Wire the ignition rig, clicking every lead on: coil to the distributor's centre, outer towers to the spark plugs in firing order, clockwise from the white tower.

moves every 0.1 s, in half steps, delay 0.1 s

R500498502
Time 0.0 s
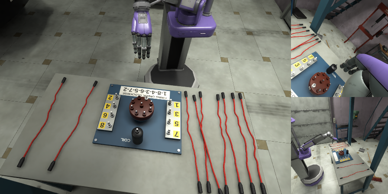C555 R506617397500600500507500400093t515490622i521603619m504605623r487605619l472601598e512578443

hold
Ri501500500r500493502l500498501
Ri502500500m501500500r500464501l501481507
Rm502500500r501442485l504457503
Rm502500500r503438464l509439482
Ri501500500r504460461l509451468
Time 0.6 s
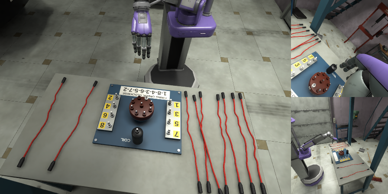C555 R506617397500600500507500400093t515490622i523603619m505605623r487559616l474572605e512578443

Rr503483471
Rr501496487l503492484
Rl502498494
R502496500r500500498
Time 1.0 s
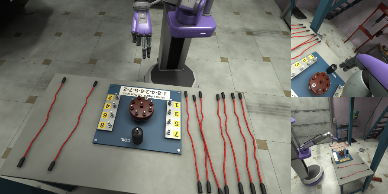C555 R506617397500600500507500400093t515490622i524603619m506605623r491532580l481533573e512578443

R502486500r500500498l501500498e500488500
R500472502e500474500
R500460502e500462500
R500456502e500458500
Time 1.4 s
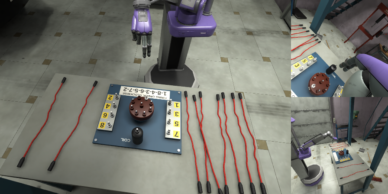C555 R506614397500600500507500400093t515490622i524603619m506605623r491532578l481532571e512575443

R501458502e500460500
R501456502e500458500
R502454500e500456500
R500456500e500456500
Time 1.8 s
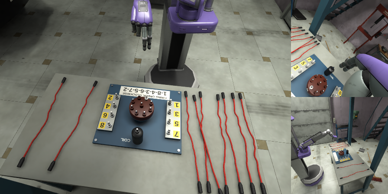C555 R506605397500600500507500400093t515490622i524603619m506605623r491532578l481532571e512566443

R500458502e498458501
R500456502e500456502
R500456502e500458500
R501464502e500466500
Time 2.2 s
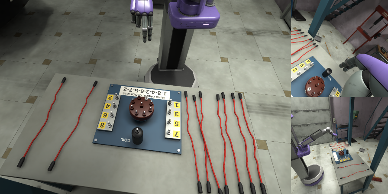C555 R506594397500600500507500400093t515490622i524603619m506605623r491532578l481532571e512555443

R501462502e500464500
R500454500e500456498
R500454500e500454500
R501460502e500460500
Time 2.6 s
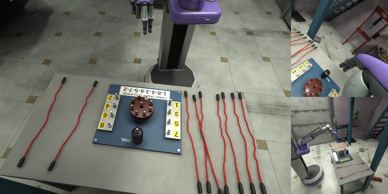C555 R506586397500600500507500400093t515490622i524603619m506605623r491532578l481532571e512546443

R501460502e501460502
R500464502e500464500
R500472502e500472500
hold
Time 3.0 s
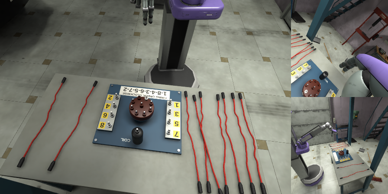C555 R506579397500600500507500400093t515490622i524603619m506605623r491532578l481532571e512540443

hold
hold
hold
hold
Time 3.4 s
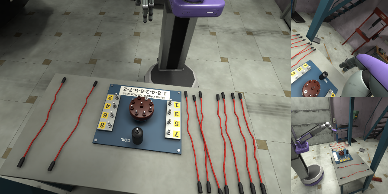C555 R506577397500600500507500400093t515490622i524603619m506605623r491532578l481532571e512538443

hold
B505500497
B516500490
B530500483
B541499476
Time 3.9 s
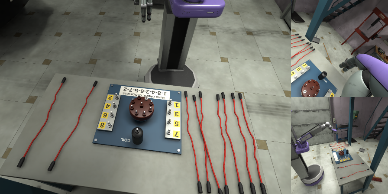C555 R503577395500600500505500400093t515490622i524603619m506605623r491532578l481532571e509538439

B548499472
B552499469
B552498469
B549498471
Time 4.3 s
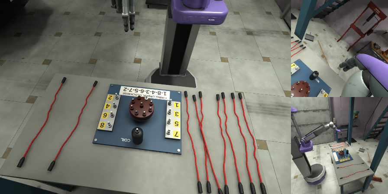C555 R491577382500600500497500400093t515490622i524603619m506605623r491532578l481532571e501538428

B542499475
B533500480
B519500489
hold
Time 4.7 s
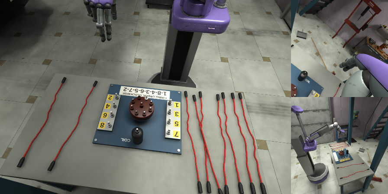C555 R476577370500600500489500401093t515490622i524603619m506605623r491532578l481532571e491538415

hold
hold
hold
R515518489497502505500t500501500m500499500
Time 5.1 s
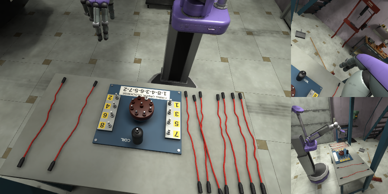C555 R476577370500600500489500401093t515490622i524603619m506605623r491532578l481532571e490538415

R533538483495504513500t500504500i500497501m500496500
R553558476491506520500t500508500i500494502m500492500
R565572471488506524500t500510500i500491503m500490500
R574582467487506528500t500511500i500492502m500489500
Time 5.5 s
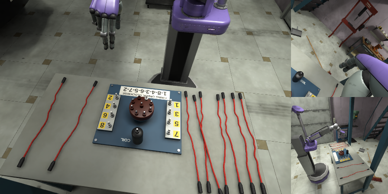C555 R482584367492600496486495401092t515494622i524601620m506601623r491532578l481532571e500546414

R575586465485506529500t500511500i500491502m500489500
R577592464484504531500t500511500i500491501m500489500
R575592465485502529500t500510500i500490501m500489500
R574596467483500529500t500507500i500489500m500489500
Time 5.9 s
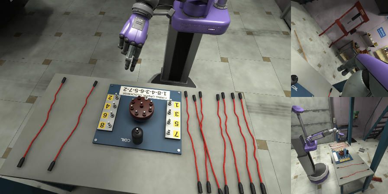C555 R497603359471595487485482403066t515507622i524590623m506588623r491532578l481532571e524568414

R572596468483500529500t500506500i500489500m500489500
R565598471483498529500t500505500i500489500m500489500
R561598472483494529500t500505500i500489500m500495500
R553590476483490527500t500506500i500495500m500495500
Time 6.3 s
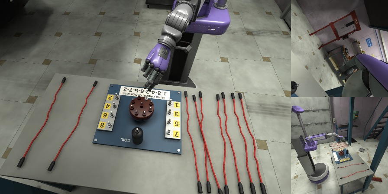C555 R513626350449582474492465407042t515517622i524574623m506572623r491532578l481532571e547598414

R550582480484488525500t500507500i500496500
R552582482486480521500t500508500
R555588485490472516500t501513496i499491498m500491497r500499498l501500498
R556594491495466513500t500501500i500499500m500499500r500499500l501500500
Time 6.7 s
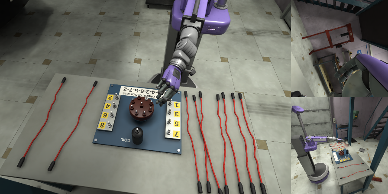C555 R522642346440570461506456410031t515523622i524569623m506569623r491532578l481532571e554614415

R556596499499460512500t500503499i500499500m500499500
R550588506499458512500t499497502i500504501m500504502r500500501
R544580513497456512500i500502500m500502500
R540566520500456508500
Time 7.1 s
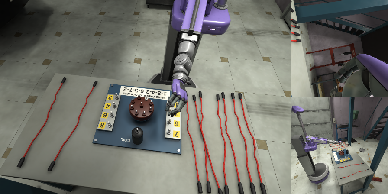C555 R534660344447563443535456418024t515528621i524567623m506567623r491531578l482532571e555632419

R535552523507458506500t500499500
R534548529516460504500
R533548535520462501500
R531546543527462500500
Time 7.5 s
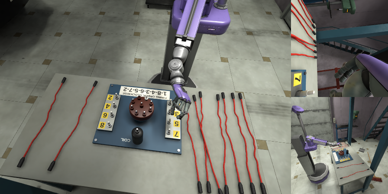C555 R544673349463563432561461431027t515527622i523568623m506568622r491531578l482532571e550641423

R531544549531460501500
R528538552534462502500
R528530554534462502500
R531524557536462503500
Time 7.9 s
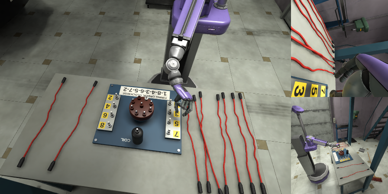C555 R554685361483579441582478447027t515526622i523568623m506568622r491531578l482532571e545641425

R531520559538462503500
R532516562540462506500
R534514564542462506500
R534512562542462506500
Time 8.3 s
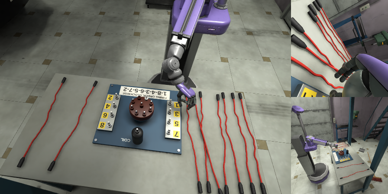C555 R562691375494592462594493468027t515526622i523568623m506568622r491531578l482532571e546637422

R533512558540464504500
R529510548536470505500
R527508542534474504500
R521504532528478505500
